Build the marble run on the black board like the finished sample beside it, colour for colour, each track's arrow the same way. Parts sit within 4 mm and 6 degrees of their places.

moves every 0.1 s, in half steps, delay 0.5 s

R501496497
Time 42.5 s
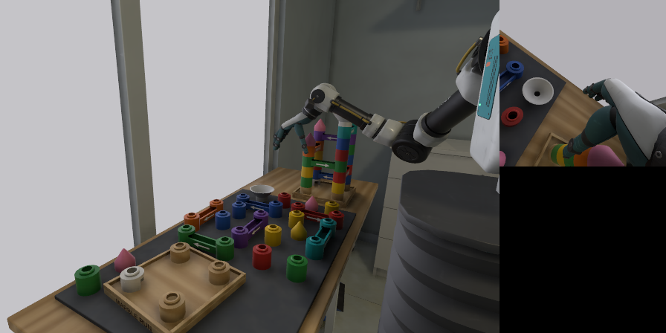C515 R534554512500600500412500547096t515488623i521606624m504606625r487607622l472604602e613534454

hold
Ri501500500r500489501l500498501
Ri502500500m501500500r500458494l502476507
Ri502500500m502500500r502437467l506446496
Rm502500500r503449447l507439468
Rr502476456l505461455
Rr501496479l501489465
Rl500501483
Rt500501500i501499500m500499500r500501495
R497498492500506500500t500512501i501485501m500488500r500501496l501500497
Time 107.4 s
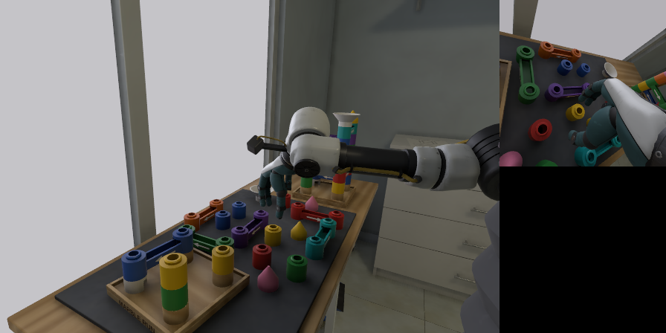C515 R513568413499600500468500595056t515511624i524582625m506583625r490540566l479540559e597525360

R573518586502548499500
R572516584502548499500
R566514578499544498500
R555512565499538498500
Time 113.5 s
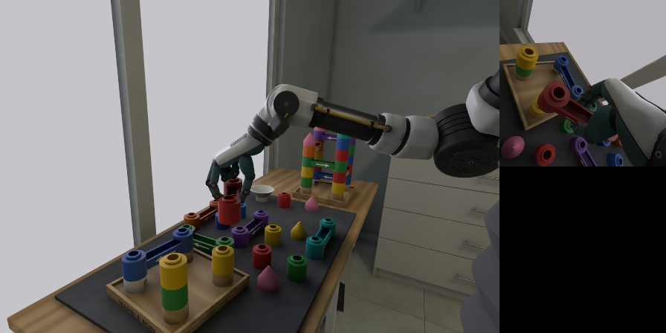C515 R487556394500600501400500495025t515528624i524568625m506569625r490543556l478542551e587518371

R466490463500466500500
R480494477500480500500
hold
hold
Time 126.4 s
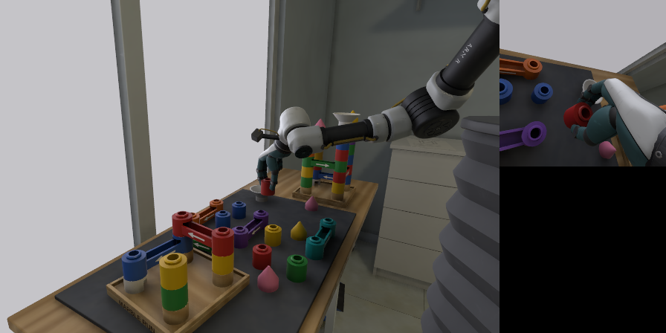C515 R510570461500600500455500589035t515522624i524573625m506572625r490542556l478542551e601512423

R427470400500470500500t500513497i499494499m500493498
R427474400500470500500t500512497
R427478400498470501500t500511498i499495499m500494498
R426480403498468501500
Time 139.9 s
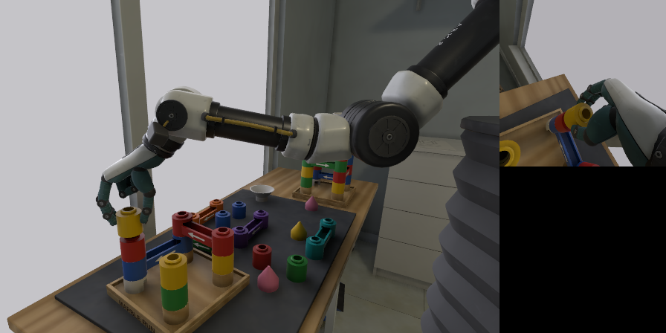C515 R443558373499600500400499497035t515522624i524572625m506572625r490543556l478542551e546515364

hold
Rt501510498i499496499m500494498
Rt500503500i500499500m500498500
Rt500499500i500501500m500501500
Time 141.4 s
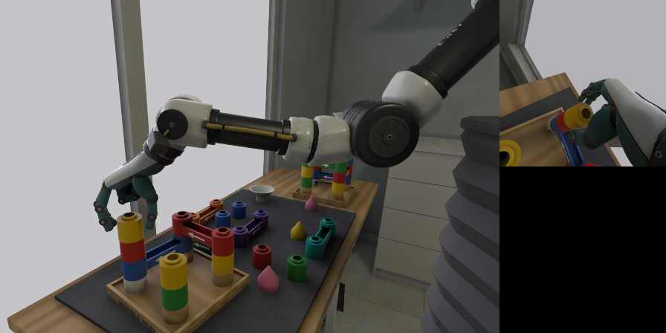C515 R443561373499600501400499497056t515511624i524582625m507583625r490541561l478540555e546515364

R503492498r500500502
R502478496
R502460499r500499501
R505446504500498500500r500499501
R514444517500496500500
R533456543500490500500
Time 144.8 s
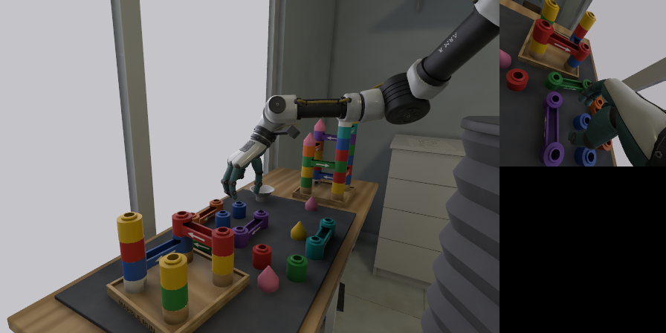C515 R494568435500600500416500446056t515511624i524583625m507582625r490540566l479539559e589504430

B471469564
B470469565
B471469564
B472471561
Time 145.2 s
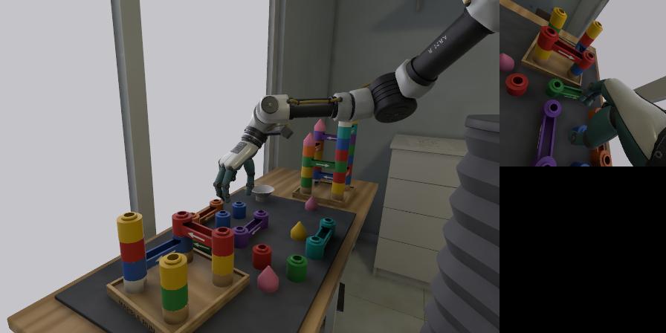C515 R489568430500600500423500437056t515511624i524583625m507582625r490540566l479539559e584504435

B474473556
B477477549
B481481540
B486486530
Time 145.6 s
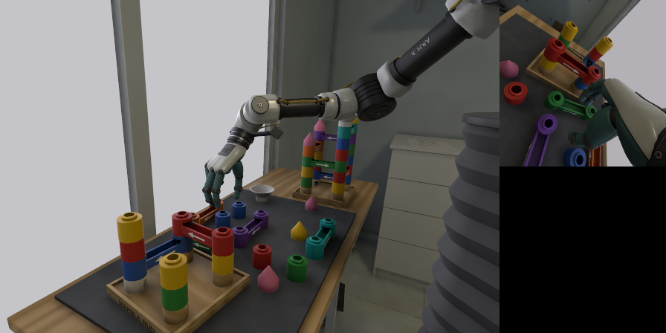C515 R482568421500600500435500424056t515511624i524583625m507582625r490540566l479539559e575504443

B491491519
B496496508
hold
hold
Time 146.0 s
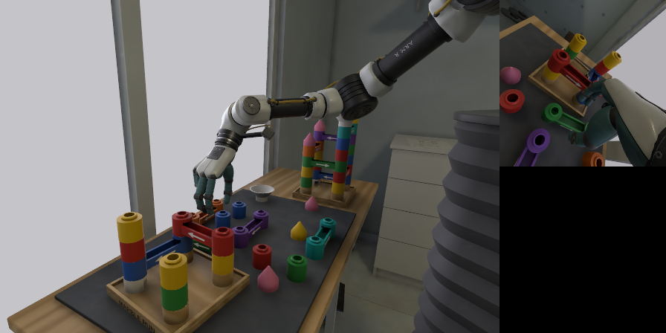C515 R478568413500600500448500415056t515511624i524583625m507582625r490540566l479539559e566504449

hold
hold
hold
R501520502t500505500i499495500m500495500
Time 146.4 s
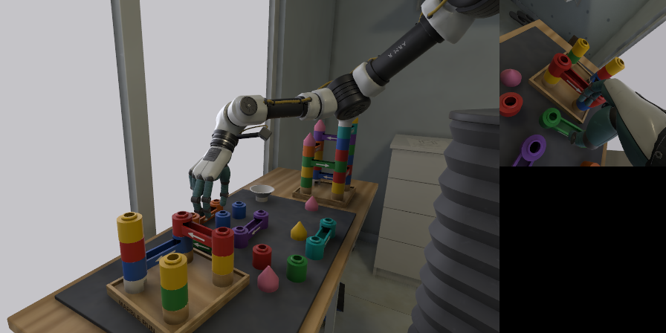C515 R477568410500600500452500412056t515511624i524583625m507582625r490540566l479539559e562504451

R502542503
R502558503t500505500i500495500m500495500
R501558504t500504500i500495500m500496500
R501558502t500501500i500499500m500499500
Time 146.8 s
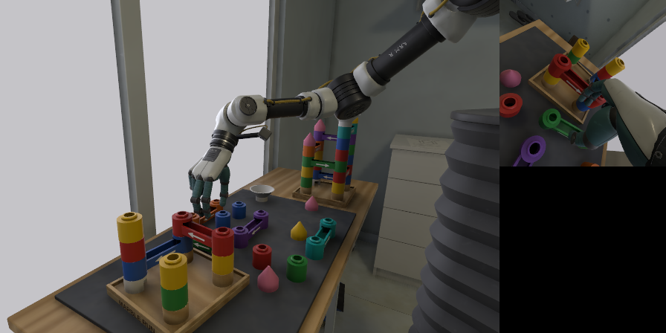C515 R477568410500600500452500412056t515511624i524583625m507582625r490540566l479539559e562504451

R502556503t500507499i500497500m500496499r500500499
R503550501t500502500i500499500m500499500r500500501
R503544498t500506499i500496499m500496499r500500499
R502532496t500499500i500499500m500501500r500500501
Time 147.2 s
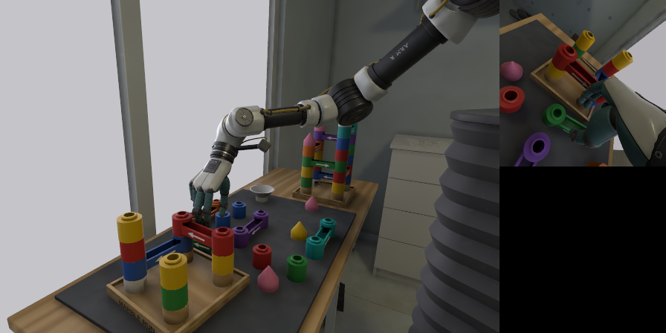C515 R477576411501600499452500412046t515516624i524577625m506577625r490540566l479539559e562508447

R502522499i500501500
R502512499m500502501
R502508499
hold
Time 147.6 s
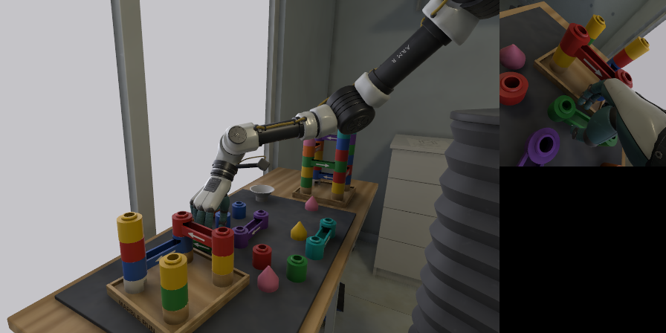C515 R477588411501600499452500412039t515520624i524574625m506574625r490540566l479539559e561512439

hold
hold
Rt500504500i500490500m500495500
hold
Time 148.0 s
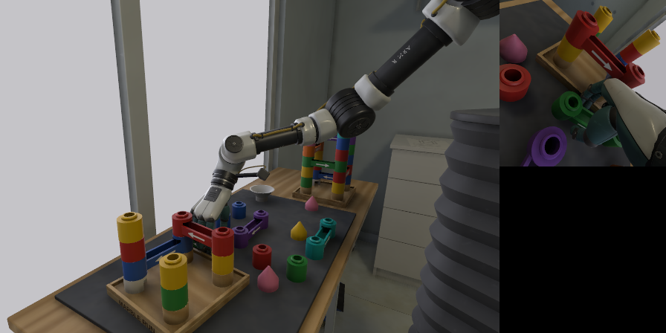C515 R477593411500600499452500412040t515520624i524575625m507574625r490540566l479540559e560514435

Rt500504500i500496500
Rt500503500i500502500m500495500
Rm500496500
Rt500503500i500501500m500499500
Rt500505499i500496499m499498499r500500499
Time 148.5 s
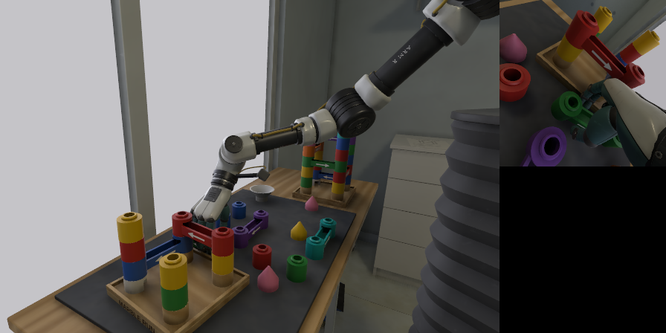C515 R477593411500600499452499412038t515520624i524573625m507573625r490540566l479540559e559514435

Rt501516496i499491498m499492497r500500497l500500498
Rt502527491i498486496m499486494
Rt503528490i498486496m500485494r500500497l501500497
R502486499t503528490i498486496m500485494r500500497
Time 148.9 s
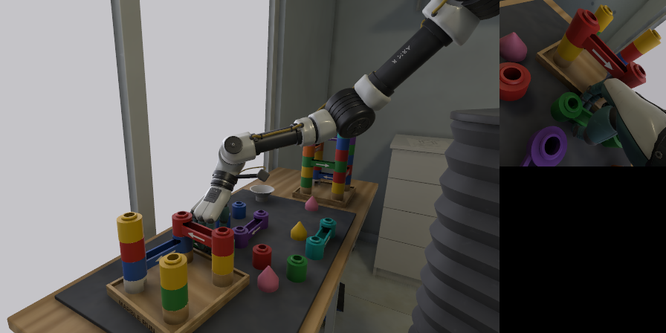C515 R477593411500600500452500412030t515524624i524570625m507568625r490540566l479540559e559514435

R502466499r500500497l501501498
R507444503500508500500t502526491r500500497l500500498
R519426504500522500500t502525492i499487497m499487495r500500497l500500498
R530422502500536500500t502522493i499489497m499488496l500500498
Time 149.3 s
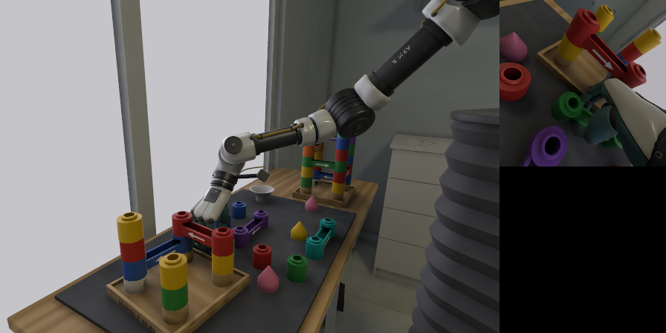C515 R477593411500600500452500412025t515526624i523567625m506567625r490540564l479540557e559514435

R530426495500546500500t502521494i499490497m499489496r500501497l500501498
R527432490498550501500t501519494i499491497l500501498
R519438482498554501500t501518495i499491498m499490496
R513442477500558500500t501517495i499492498r499501499l500501499
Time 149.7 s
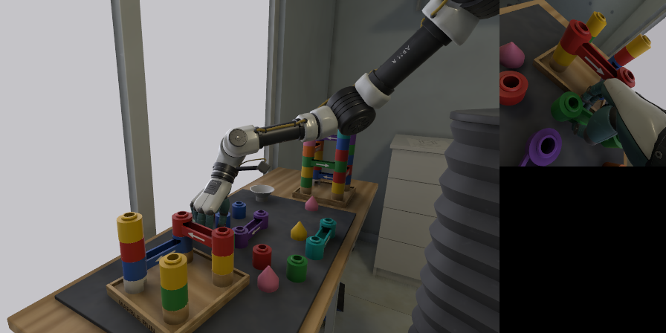C515 R477587411501600500449500414025t515526624i523567625m507567625r490540560l479540555e561513439

R506444470500562500500
R500446467500564500500r499501499l500501499
R492450459500564500500t501519495i499491498r500502499
R485454452500564500500
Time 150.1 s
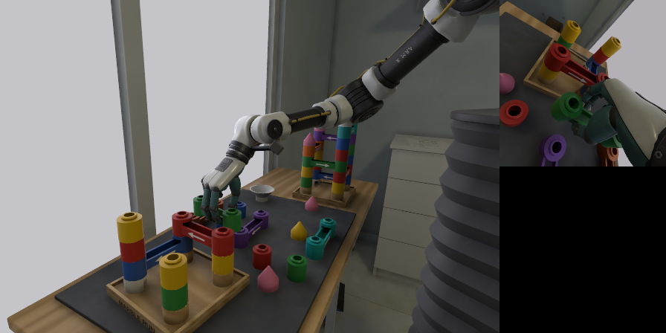C515 R483573411500600500425500433026t515526624i524567625m507567625r491541557l479541552e572507454

R481460446500564500500
R476464439502566499500
R474468431502566499500
R474474424502564499500
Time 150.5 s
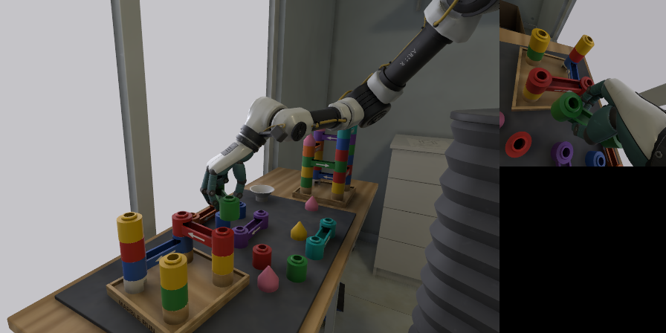C515 R483562406500600500405500470026t515526624i524567625m506567625r490542556l478542551e577510454

R473482419501560497500
R473486419501556497500t502518495
R479490432502544499500
R487492451501530502500
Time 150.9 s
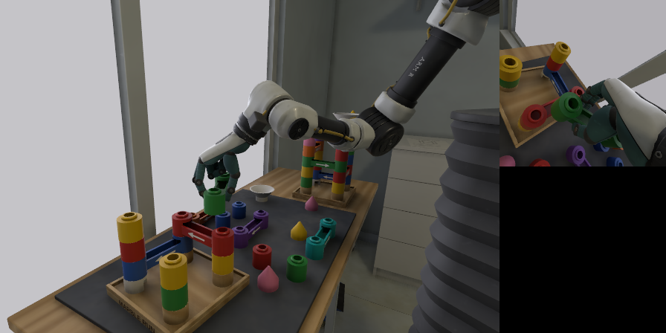C515 R479555395499600500401499514026t515526624i524567625m506567625r490543556l478542551e576524431

R496496476501514502500
hold
hold
R502496499500500500500
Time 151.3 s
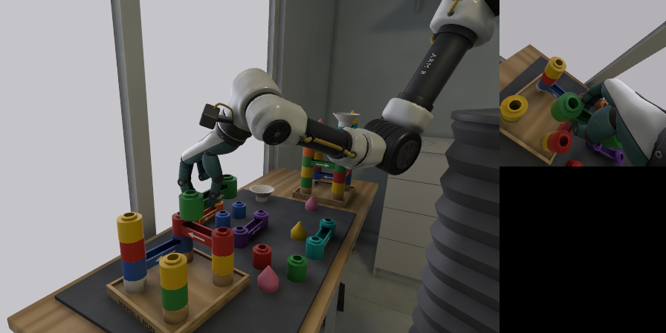C515 R474551380501600499415501552026t515526624i524567625m506567625r490543556l478542551e568527398

hold
hold
hold
hold
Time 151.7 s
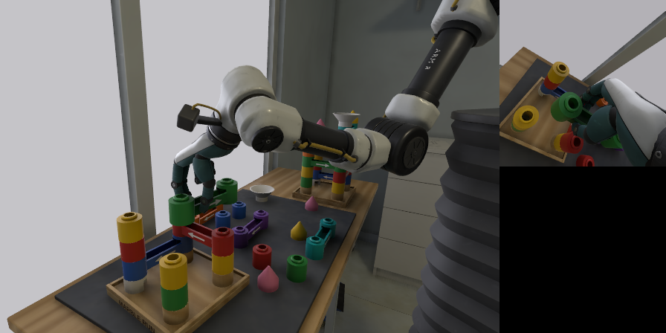C515 R473551375500600500420500560026t515526624i524567625m506567625r490543556l478542551e566525388

R504494502
hold
hold
hold
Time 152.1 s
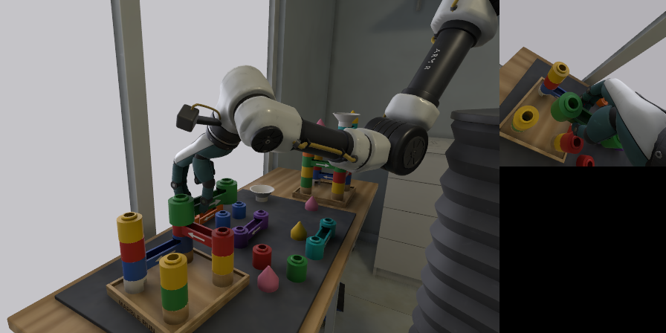C515 R472551375500600500420500560026t515526624i524567625m506567625r490543556l478542551e565524388

R502500477
R500506457
R499514443t501517495m500491497
R499522448500502500500
R500528457
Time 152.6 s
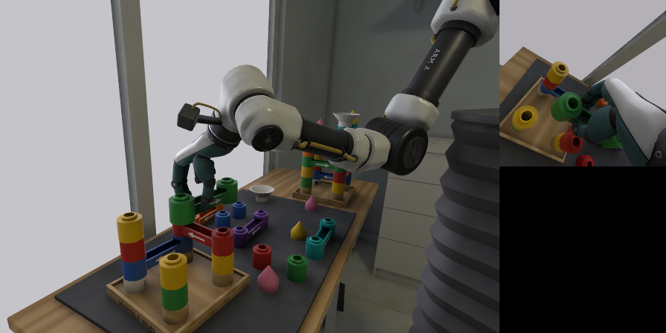C515 R473551376500600500420500560026t515526624i524567625m506567625r490543556l478542551e565525388

R501530468
R501526483
R502520492
R503514498
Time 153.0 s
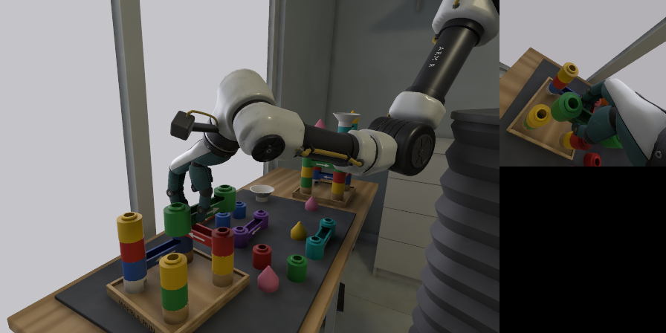C515 R472554368500600500420500560026t515526624i524567625m507567625r490543556l478542551e565523383

R503510501
R502506499
R502506499
hold
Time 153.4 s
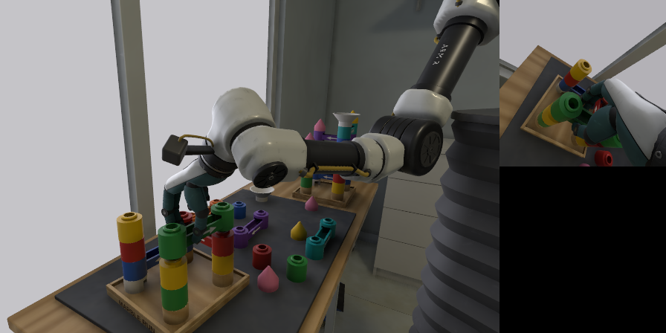C515 R472560362500600500420500560026t515526624i524567625m507567625r490543556l478542551e566522378

R503498501
hold
hold
Rt500509498i499496499m500496499
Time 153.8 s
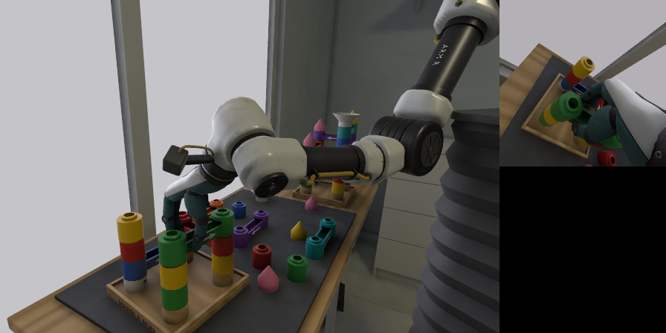C515 R472563362500600500420500560026t515526624i524567625m507567625r490543556l478542551e566522378

Rt500501500i500500501m500499500
Rt500498500i500502500m500502500
Rt500496500i500504500m500504500
Rt500490500i500511499m500512500r500499502l500499501
Rt500486500i500514500m500515500r500497503l501497503
Rt500490500m500511500r500498506l500499504
Rr500499504l500499503
Rm499500500l500499506
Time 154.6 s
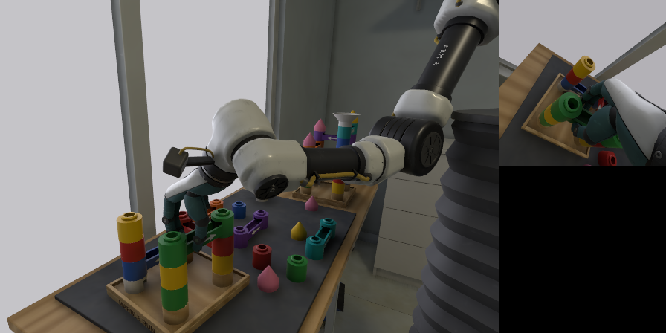C515 R472563362500600500420500560029t515524624i524568626m507568625r490543556l478542551e566522378

Rr500500502
Rr500500502
Rt500501500r500500502
Rr500500502
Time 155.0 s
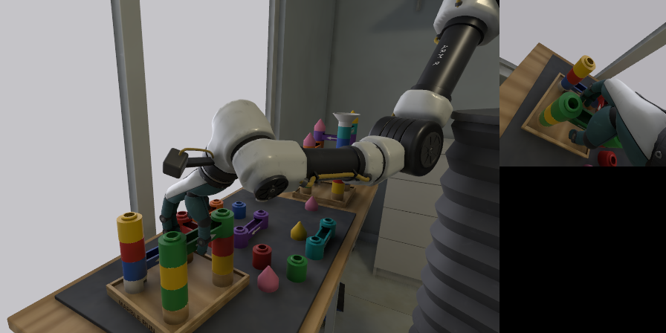C515 R472563362500600500420500560055t515512624i524581625m507582625r490540559l478540553e566522378

Rr500500502
R503486498r500500502
R504468499l501500500
R502448503
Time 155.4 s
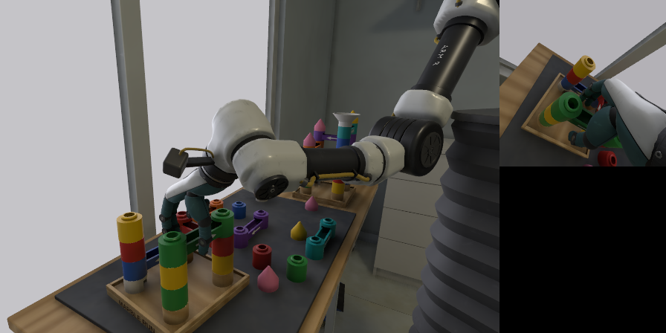C515 R472563362500600500420500560057t515511624i524582625m506582626r490540563l478539559e566522378

R499432510500498500500
R497436535500490500500
R495454573500480500500
R497480608500472500500
R498496624500468500500
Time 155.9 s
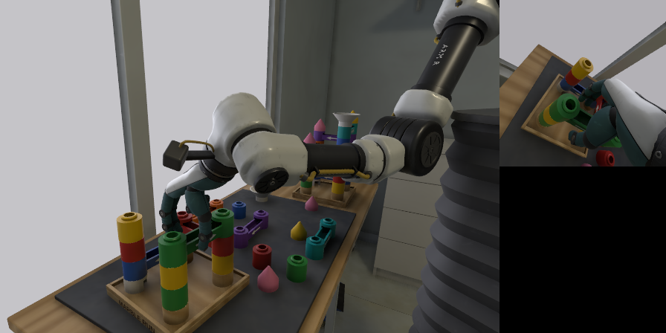C515 R472560362500600500420500560056t515511624i524582625m506582626r490540566l479539559e566522378

R502512623500466500500
R506524621500464500500
R511532615500464500500
R514538615500464500500
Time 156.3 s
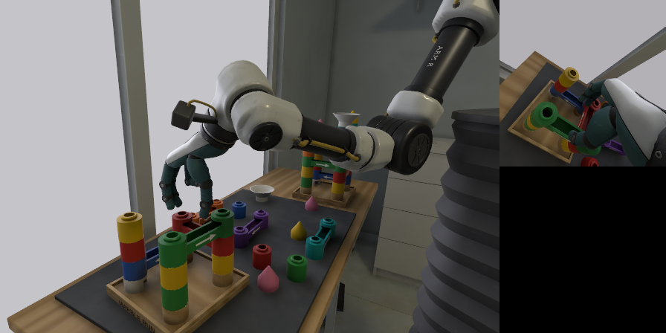C515 R471549372500600500415500553056t515511624i524582625m506582626r490540566l479539559e564523384

R517544613500466500500
R518550610500466500500
R520554607500466500500
R520558607500466500500
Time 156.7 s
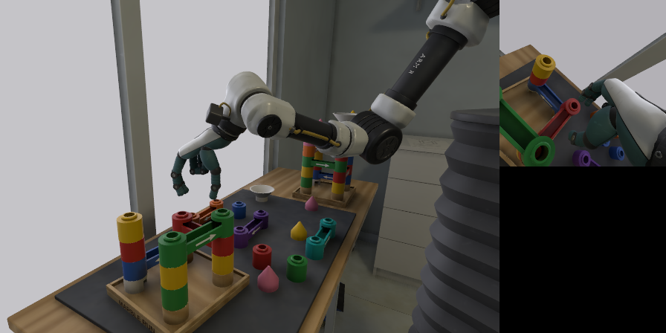C515 R471553396500600500405500532056t515511624i524582625m506582626r490540566l479539559e566525413

R521558601498468501500
R520556595498472501500
R517546580501476502500
R512532554501482502500
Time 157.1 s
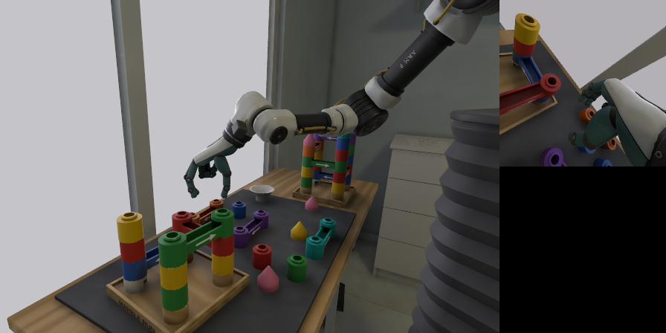C515 R474563419500600500400500508056t515511624i524582625m506582626r490540566l479539559e572514446

R508518531
R503506512500496500500
hold
hold
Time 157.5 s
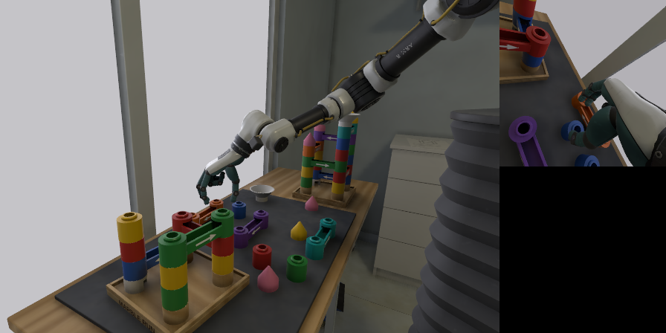C515 R478575439501600500401501487056t515511624i524582625m506582626r490540566l479539559e575500462

hold
hold
R502496496
R501498494
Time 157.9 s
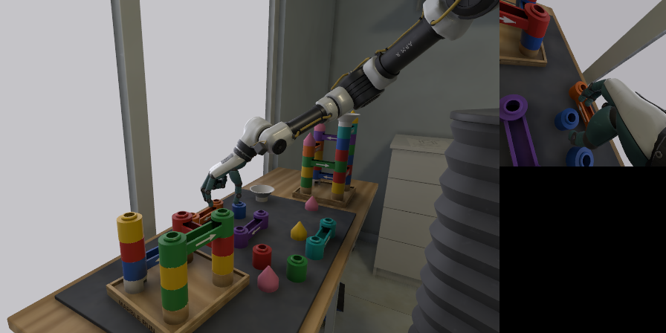C515 R479579445500600500402500480056t515511624i524582625m506582626r490540566l479539559e575498464

R501498494
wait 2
R501514497
R501530497
R501544497
R501540497
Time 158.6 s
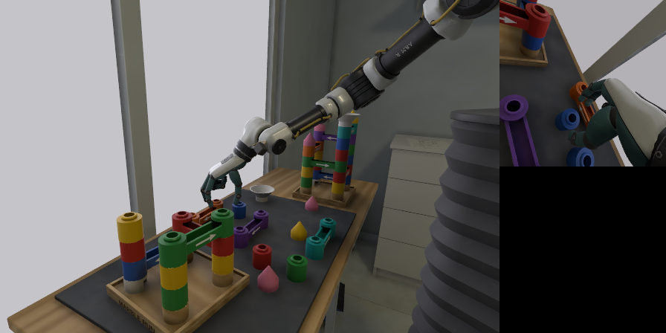C515 R479579445500600500402500480056t515511624i524582625m506582626r490540566l479539559e575498464

R502534496
R501522497
R502514499
R502506499
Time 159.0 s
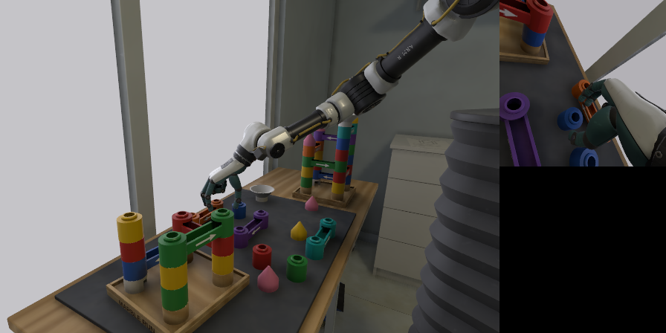C515 R479583445500600500402500480056t515511624i524582625m506582626r490540566l479539559e576502461

R503502498
hold
hold
hold
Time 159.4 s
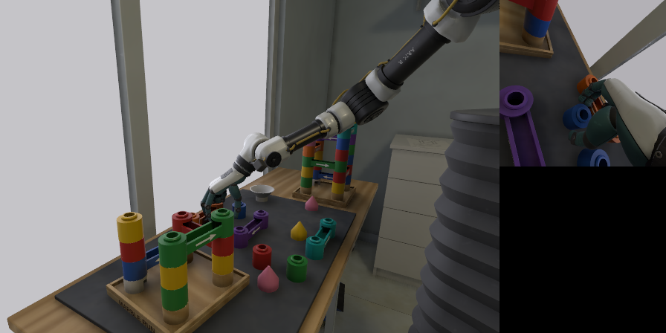C515 R478590445500600500402500480056t515511624i524582625m506582626r490540566l479539559e576508456

hold
hold
R502496499
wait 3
Rt500512500i500488500m500488500
hold
Rt500503500i500499500m500499500
Rt501511498i499496499m500496498r500500499l500500499
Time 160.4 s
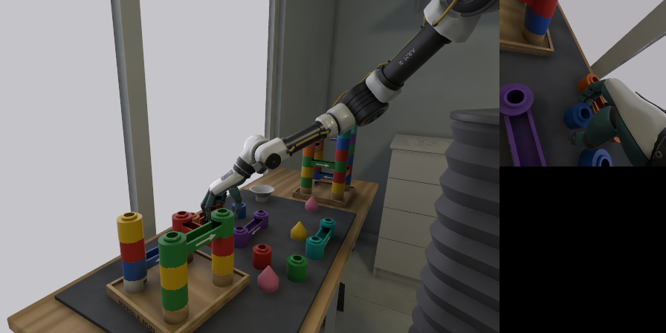C515 R479591445500600500402500480056t515511624i524582625m506582626r490540566l479539559e575509455

Rt502522495i499491498m500491497r500500497l500500497
Rt503530491i498484496m500484495l501500497
Rr500500497
Rt502526492i498485497r500500497l501501497
R502486499t500519495i499489498m500490497
